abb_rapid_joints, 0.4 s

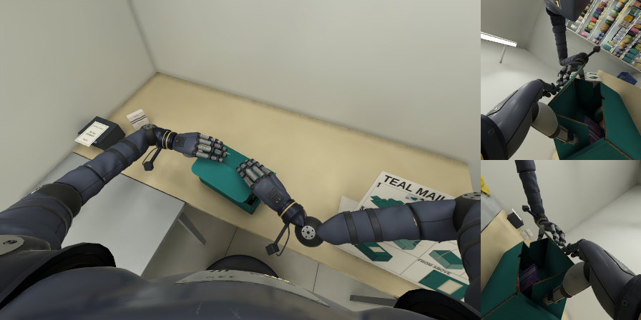R joints 52 39 -117 116 -70 -54 100, 400 7 151, 67 41 -62, 26 65 71, 96, tips 16 -11 123, 21 105 125, 4 106 125, -13 107 122, -28 102 103. L joints 30 40 -45 69 140 -81 -125, 466 142 152, 8 -78 -62, 35 60 -72, 96, tips 16 11 123, 21 -105 124, 4 -106 126, -13 -107 122, -28 -104 102. Torso joints 822. Base. Head 7 58. Camera 120 8 719, 52 7 -85, 12 -99 0
T_ROB_R: MoveAbsJ [52.2,39.5,-117.4,115.6,-70.0,-53.9,100.1], vmax, fine, tool0;
T_ROB_R: g_MoveTo 96.0;
T_ROB_R: Set_thumb [16.4,-11.0,123.3];
T_ROB_R: Set_index [20.6,104.6,124.6];
T_ROB_R: Set_middle [3.7,106.2,125.2];
T_ROB_R: Set_ring [-12.8,106.7,121.7];
T_ROB_R: Set_little [-27.7,102.1,103.5];
T_ROB_L: MoveAbsJ [30.0,40.0,-45.4,68.9,140.1,-80.8,-125.2], vmax, fine, tool0;
T_ROB_L: g_MoveTo 96.0;
T_ROB_L: Set_thumb [16.3,10.7,123.2];
T_ROB_L: Set_index [21.5,-105.1,124.5];
T_ROB_L: Set_middle [4.2,-106.2,125.7];
T_ROB_L: Set_ring [-12.5,-106.9,121.6];
T_ROB_L: Set_little [-28.0,-104.3,102.3];
Set_torso [822.1];
Set_base [0.0,0.0,0.0];
Set_head [7.1,58.0];

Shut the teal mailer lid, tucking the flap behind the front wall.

T_ROB_R: MoveAbsJ [50.8,35.6,-116.6,122.2,-48.6,-59.3,81.0], vmax, fine, tool0;
T_ROB_R: Set_thumb [15.4,-11.9,123.2];
T_ROB_R: Set_index [21.6,106.3,123.7];
T_ROB_R: Set_middle [3.7,106.3,125.2];
T_ROB_R: Set_little [-28.4,104.8,101.7];
T_ROB_L: MoveAbsJ [26.2,49.7,-47.5,83.7,134.2,-68.1,-121.2], vmax, fine, tool0;
T_ROB_L: Set_thumb [16.7,11.0,123.0];
T_ROB_L: Set_index [20.9,-105.5,124.6];
T_ROB_L: Set_middle [4.2,-106.4,125.7];
T_ROB_L: Set_ring [-12.5,-106.1,121.7];
T_ROB_L: Set_little [-28.0,-104.4,102.4];
Set_base [0.1,0.0,0.0];
